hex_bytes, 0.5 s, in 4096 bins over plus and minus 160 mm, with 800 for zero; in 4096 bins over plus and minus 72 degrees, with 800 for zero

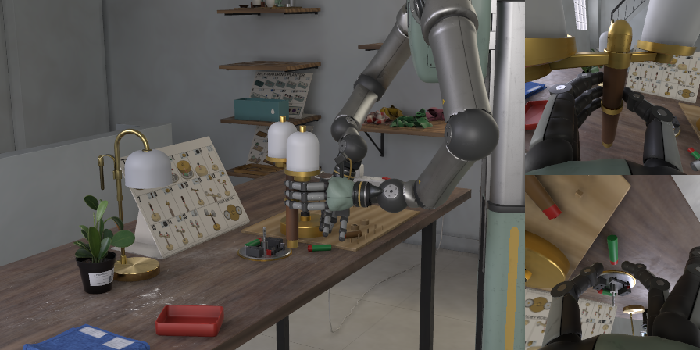R 158 589 2046, -33 94 -2, 12 2 -99, 26, tips 0 -23 145, 23 103 129, 0 21 146, -23 102 129. L 65 417 1765, -95 1 32, 32 -1 95, 22, tips 0 21 144, 23 -19 146, 0 -19 146, -23 -21 146. Base. Camera 653, 0 21 98, 100 2 0

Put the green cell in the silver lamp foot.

88E8169A88197FC807CBF800800800800800800800800800800800800800800800800800800F0A800800800800800800800800800800800800800800800
